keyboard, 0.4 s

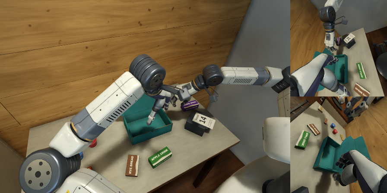R 176 532 542, -3 97 23, -100 -1 -7, 25, tips 15 27 124, 21 67 125, 4 67 125, -13 68 122, -27 69 110. L 49 410 366, -15 98 -13, -56 -19 -80, 96, tips 15 12 123, 21 -106 124, 4 -106 125, -13 -107 122, -28 -104 102. Base. Camera 743, 0 66 75, 100 0 0

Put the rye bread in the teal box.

L> a48 f73 s8 k4 e21 l1
